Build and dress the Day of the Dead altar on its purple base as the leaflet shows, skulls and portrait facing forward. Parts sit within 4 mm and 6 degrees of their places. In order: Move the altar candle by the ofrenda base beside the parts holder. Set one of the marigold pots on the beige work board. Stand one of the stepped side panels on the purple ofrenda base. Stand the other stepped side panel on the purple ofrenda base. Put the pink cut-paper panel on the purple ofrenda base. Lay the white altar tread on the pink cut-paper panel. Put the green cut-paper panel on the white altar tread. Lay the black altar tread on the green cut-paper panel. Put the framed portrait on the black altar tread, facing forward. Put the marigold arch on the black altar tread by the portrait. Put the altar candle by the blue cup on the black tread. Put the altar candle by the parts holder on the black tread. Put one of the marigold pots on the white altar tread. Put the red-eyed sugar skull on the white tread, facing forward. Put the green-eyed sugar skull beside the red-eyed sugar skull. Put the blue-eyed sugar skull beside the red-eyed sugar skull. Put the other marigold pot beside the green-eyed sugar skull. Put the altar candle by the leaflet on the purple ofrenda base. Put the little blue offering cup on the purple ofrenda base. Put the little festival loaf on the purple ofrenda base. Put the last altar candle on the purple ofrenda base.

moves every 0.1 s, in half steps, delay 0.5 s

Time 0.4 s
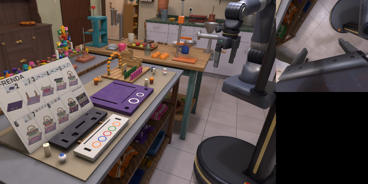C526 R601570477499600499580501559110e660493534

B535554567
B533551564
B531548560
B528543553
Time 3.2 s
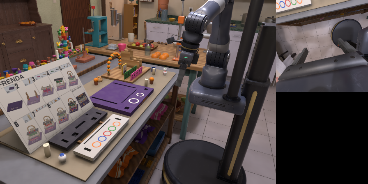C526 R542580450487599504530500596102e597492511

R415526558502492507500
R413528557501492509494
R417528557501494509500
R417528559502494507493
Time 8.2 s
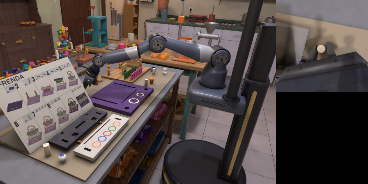C526 R418637526450586495491500600027e528559534

hold
R504498501499500502493
R504498501499500502504
hold
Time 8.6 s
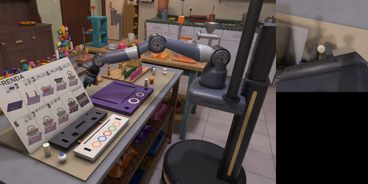C526 R418637526450586495491500600021e528560534

R502498501
hold
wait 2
R513480505500498500500
R526460512500494500500
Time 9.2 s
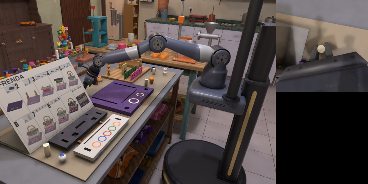C526 R418637527449586495491501600021e528559534

R550452527500490500500
R577464541498486499500
R593470549498484499500
R597478550501484498500
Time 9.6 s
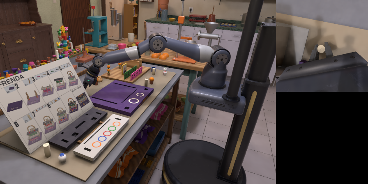C526 R420634527449586494489500599021e528557534

R598484553501486498500
R596488557501486498500
R594490556498486499500
R596492559498488499500
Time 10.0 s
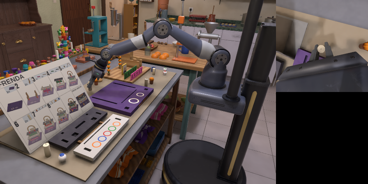C526 R433628535450586489481501598021e536535540

R595492560501488498500
R593494560501486498500
R592496562500486500500
R592498562500486500500
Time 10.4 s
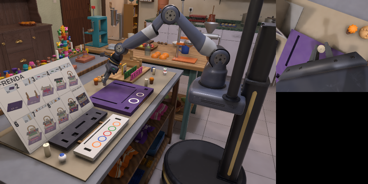C526 R454625547452586484470501595021e547520548

R590500563500486500500
R589504565500486500500
R587508564501486498500
R585512565501484498500
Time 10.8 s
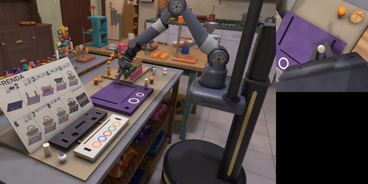C526 R474624561453586480461501592021e556511556

R578520561500482500500
R561528548500484500500
R541534532501490498500
R522532516501494498500
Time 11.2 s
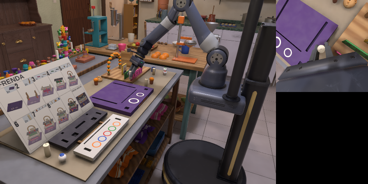C526 R493625575456586475452501588021e565507566

R508520507502498501500
R502508501
R503502499
hold
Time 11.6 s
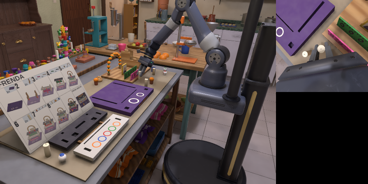C526 R507631586459587471443501582021e568509575

R500500500
hold
hold
R502498501
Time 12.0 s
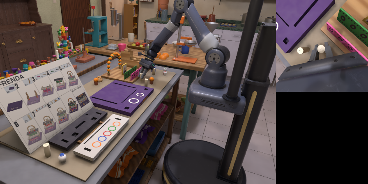C526 R508634586460587471442500581021e567511577

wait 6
R501500498
hold
hold
hold
hold
hold
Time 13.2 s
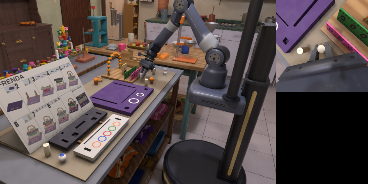C526 R507634586459587471442500581021e567511577

hold
R504508501
R503516503501500498500
R503514503
R502508501
R502504501
R500502500500500500515
hold
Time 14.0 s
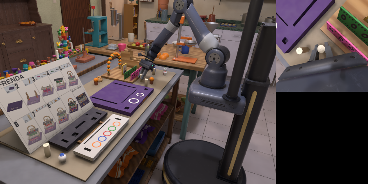C526 R508636587460587471442501581021e566513578

hold
R503498499
hold
hold
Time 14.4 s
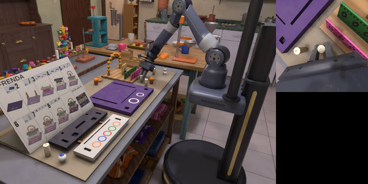C526 R508637587460587471442501581023e565513578

hold
R497470497502502501500
R488440491502504501500
R468430482500506500500
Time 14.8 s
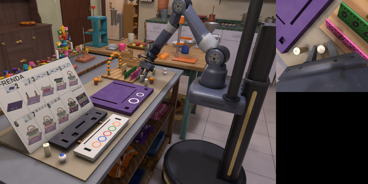C526 R508637587460587471442501581036e565513578

R448438473498508499503
R427456467499510502500
R409470464499512502503
R401486468500510500500
R397494473499508502500
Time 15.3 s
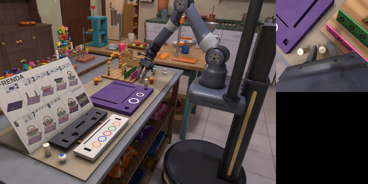C526 R504627585459587473444500583036e568508573

R399500478499508502500
R396502481499508502504
R395504485499508502500
R396504487499508502500
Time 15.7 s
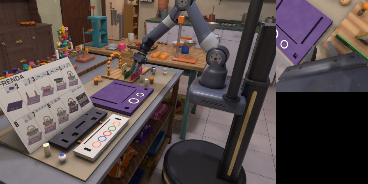C526 R485621577457587476451500587040e563509566

R399504491501508503500
R398506494501510503500
R405508497499508502500
R420510498499508502500
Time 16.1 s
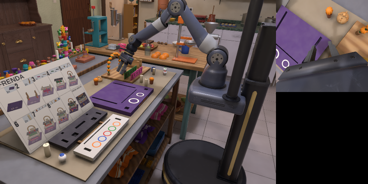C526 R465621573456587477455501590044e551519563

R442512500
R463512501502504501500
R482508502
R496504500
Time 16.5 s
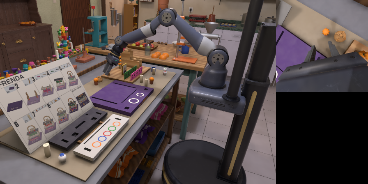C526 R440623571454586480462501592044e540535561

R502500501499500502500
hold
hold
hold
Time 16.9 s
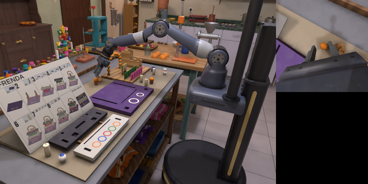C526 R430625571453587482465500594044e535546561

hold
hold
R503524499
R504550500
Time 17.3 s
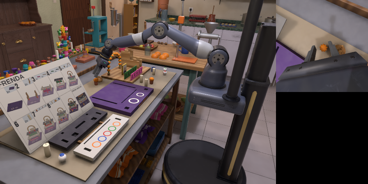C526 R430626571453586482465500594044e535546561

R503556499
R502546501500500500496
R502528501
R504514501
R502502501
hold
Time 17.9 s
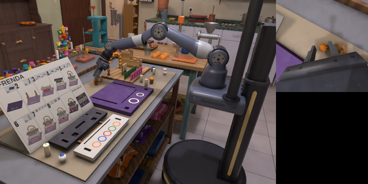C526 R430633570453586482465500594044e533550561

hold
R503498499500500500496
hold
hold
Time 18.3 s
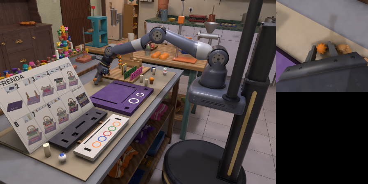C526 R430639571453586482465500594040e532553561

R502498501500500500496
hold
R502498501499500502496
hold
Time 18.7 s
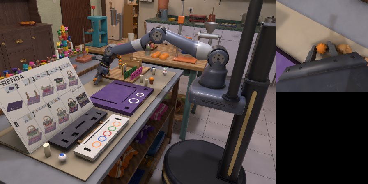C526 R430639570453586482465500594036e532553561

R504498501500500500496
hold
R502498501500500500496
hold
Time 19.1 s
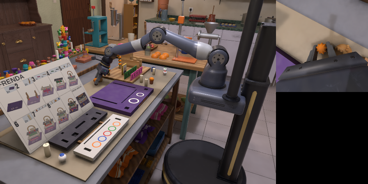C526 R430639570452586482465500594029e532553561

hold
R506488500500498500500
R515476501500494500500
R532470501500484500500
R549470501500474500500
R565468503500470500500
R580466504501466498500
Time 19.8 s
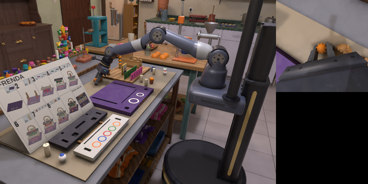C526 R430639570453586482464500593028e533552561

R590470503499466497500
R599474504499464497500
R605480504501464498500
R607486505501466498500
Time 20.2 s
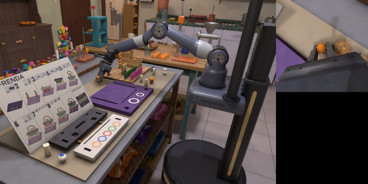C526 R438633571456586476451500587028e537541564

R607492505501466498500
R609498506500464500500
R607506505500464500500
R602512506501464498500
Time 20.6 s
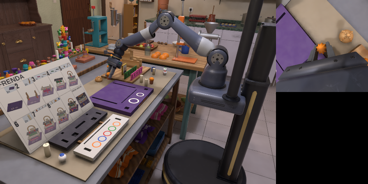C526 R458627572464587466430500572028e546528567

R592518506501464498500
R583522505501466498500
R564522504501470498500
R546520502501476498500
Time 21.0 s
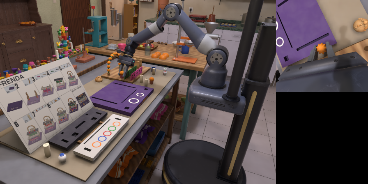C526 R481626573474587458414499551028e554519570

R529520502500484500500
R519518501502490501500
R511512500
R503506499
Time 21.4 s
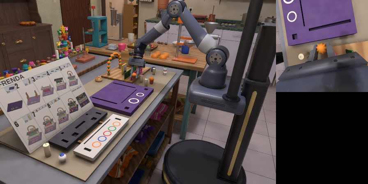C526 R500631574486588454404500528028e558517573

hold
R500500500
hold
R502498501
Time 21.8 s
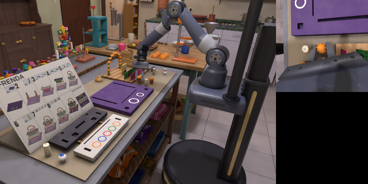C526 R506635574492588453401500517028e557519575

hold
hold
hold
hold
hold
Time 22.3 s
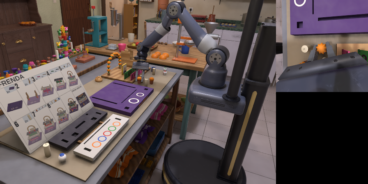C526 R506636575492588453401500517028e557519575

R502508501
R502518501503500499500
R503516499
R503510499
hold
R502502501500500500514
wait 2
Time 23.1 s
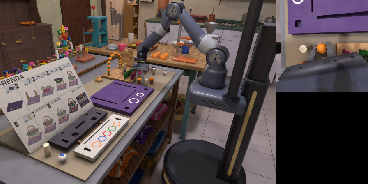C526 R506639574492589454401500517028e556521575

hold
hold
hold
R500474500
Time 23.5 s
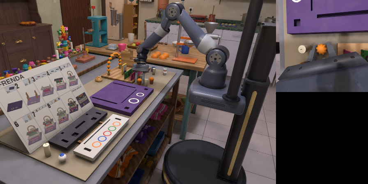C526 R506640575493589454401500517043e555521575

R499452502
R500454504500504500500
R498464512502512501500
R494464521502522501500
R491460531500528500500
